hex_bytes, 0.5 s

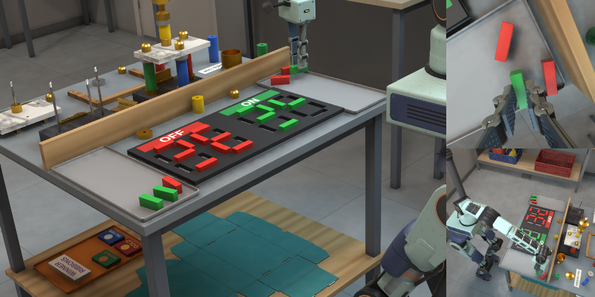R 154 694 1975, 0 100 1, -48 -1 87, 15. Base. Camera 750, -4 43 90, 100 8 0

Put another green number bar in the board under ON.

90D6A46B980D7F2BBAF04800800800
